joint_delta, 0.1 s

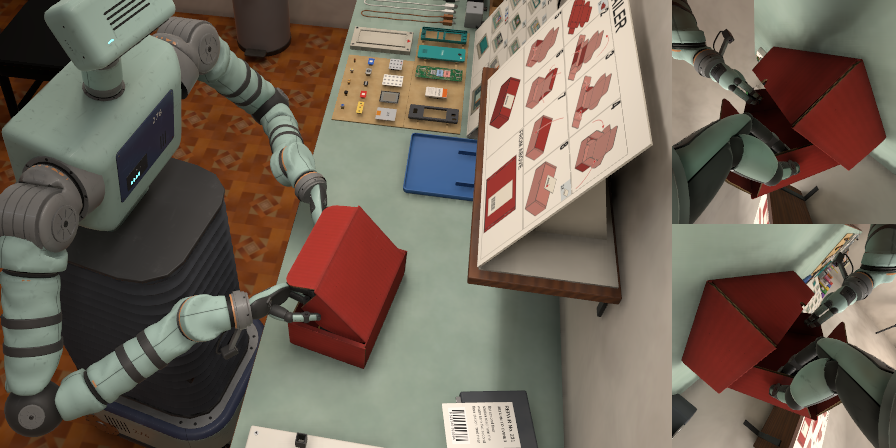R joints 17 47 -30 130 2 -27 -34, 495 -130 912, 100 -1 -5, 1 100 0, 0, tips 12 33 103, 16 43 105, 3 44 104. L joints 22 35 -36 128 1 -35 -39, 496 68 911, 100 0 -4, 0 100 0, 0, tips 12 -31 104, 15 -43 105, 4 -43 104. Torso joints 194. Base. Camera 771 -734 1935, -24 60 -76, 93 36 -1

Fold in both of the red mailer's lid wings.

R502500499498502499501500t503516493i500489495m500497499 L502500500498502499500501t500500500i499498500m500499500 B500500500
